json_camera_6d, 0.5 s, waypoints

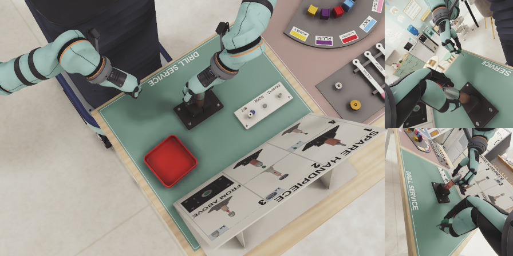R -149 -85 1237, 4 31 95, 93 33 -15, 2, tips 13 29 104, 13 49 105, 6 38 53. L 17 -82 1209, 1 30 95, 85 -50 15, 29, tips 13 -18 105, 20 -60 106, 5 -60 105. Base. Camera 1234, 1 -30 -95
{"right": {"position": [-0.149, -0.085, 1.237], "rotation": [0.363, -0.889, 0.280, 0.931, 0.333, -0.149], "gripper": 0.002, "thumb": [0.013, 0.029, 0.104], "index": [0.013, 0.049, 0.105], "middle": [0.006, 0.038, 0.053]}, "left": {"position": [0.017, -0.082, 1.209], "rotation": [-0.526, -0.810, 0.259, 0.851, -0.503, 0.152], "gripper": 0.029, "thumb": [0.013, -0.018, 0.105], "index": [0.020, -0.060, 0.106], "middle": [0.005, -0.060, 0.105]}, "base": [0.000, 0.000, 0.000]}

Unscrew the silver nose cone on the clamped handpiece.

{"right": {"position": [-0.150, -0.085, 1.237], "rotation": [0.362, -0.890, 0.278, 0.931, 0.332, -0.150], "gripper": 0.000, "thumb": [0.013, 0.036, 0.102], "index": [0.014, 0.041, 0.102], "middle": [0.006, 0.038, 0.053]}, "left": {"position": [0.016, -0.082, 1.207], "rotation": [0.489, -0.832, 0.261, 0.872, 0.470, -0.139], "gripper": 0.030, "thumb": [0.013, -0.018, 0.105], "index": [0.020, -0.060, 0.106], "middle": [0.005, -0.060, 0.105]}, "base": [0.000, 0.000, 0.000]}
